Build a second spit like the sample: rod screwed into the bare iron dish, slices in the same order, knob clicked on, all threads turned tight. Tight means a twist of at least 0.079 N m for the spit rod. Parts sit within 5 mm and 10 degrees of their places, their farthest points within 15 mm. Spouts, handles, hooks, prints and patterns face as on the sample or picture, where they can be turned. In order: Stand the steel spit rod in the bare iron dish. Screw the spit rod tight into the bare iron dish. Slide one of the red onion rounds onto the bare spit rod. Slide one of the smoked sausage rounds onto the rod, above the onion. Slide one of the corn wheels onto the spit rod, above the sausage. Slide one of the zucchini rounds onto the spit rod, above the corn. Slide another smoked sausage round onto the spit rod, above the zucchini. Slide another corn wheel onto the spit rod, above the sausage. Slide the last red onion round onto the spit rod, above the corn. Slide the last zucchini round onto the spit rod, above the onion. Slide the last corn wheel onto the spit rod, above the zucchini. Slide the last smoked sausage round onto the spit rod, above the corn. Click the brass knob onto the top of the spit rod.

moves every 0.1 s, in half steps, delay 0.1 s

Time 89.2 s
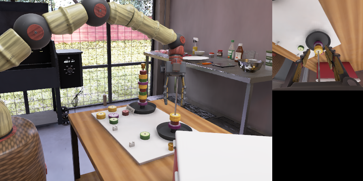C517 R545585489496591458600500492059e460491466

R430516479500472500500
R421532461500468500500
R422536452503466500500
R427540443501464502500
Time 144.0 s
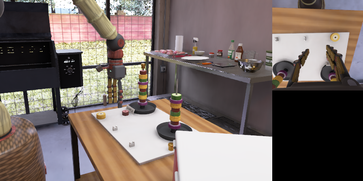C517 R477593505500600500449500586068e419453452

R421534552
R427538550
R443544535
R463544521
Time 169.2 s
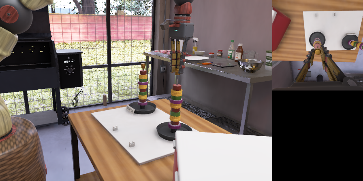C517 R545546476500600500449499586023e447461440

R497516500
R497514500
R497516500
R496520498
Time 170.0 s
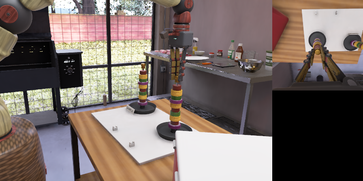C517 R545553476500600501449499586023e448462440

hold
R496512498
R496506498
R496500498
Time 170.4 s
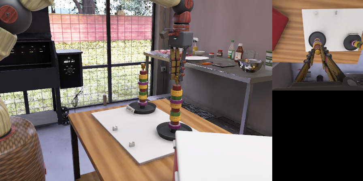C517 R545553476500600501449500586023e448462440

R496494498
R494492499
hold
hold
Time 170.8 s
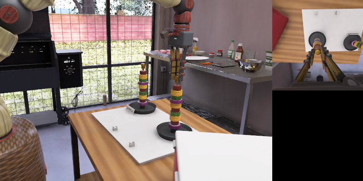C517 R545553476500600500449499586023e448462440

R496494498500500500510
R496496498500500500512
R496498498
hold
hold
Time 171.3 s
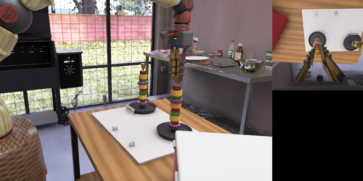C517 R545553476500600501449500586023e447461440

hold
hold
R497494500500500500516
R496476498
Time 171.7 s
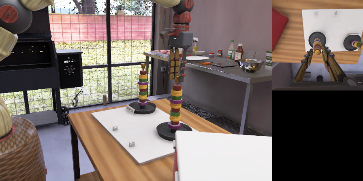C517 R545553476500600500449500586035e448462440

R495454497500500500532
R485430491
R472414484
R461408477
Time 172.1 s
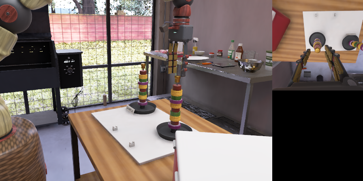C517 R544545475500600500449499586062e445459439

R455416475
R461436477
R474456483
R488478491
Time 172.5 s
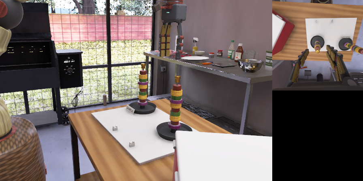C517 R535528470500600501449500586070e436451435

hold
hold
hold
hold
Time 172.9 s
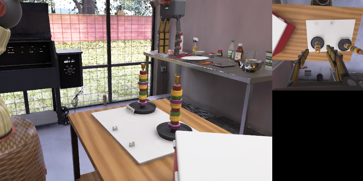C517 R534526469500600500449499586070e435450435

hold
R495496497
hold
R496496498
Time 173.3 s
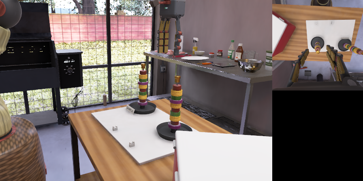C517 R534526469500600500449500586070e434450435

hold
hold
hold
hold
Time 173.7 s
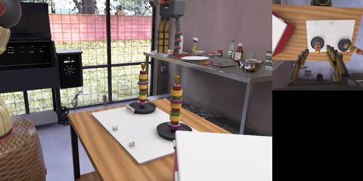C517 R534526469500600500449500586070e434450434

hold
hold
hold
hold
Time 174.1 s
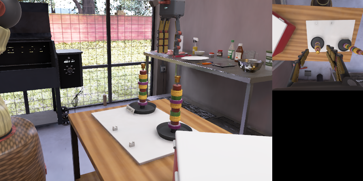C517 R533526469500600500449500586070e434450434

done
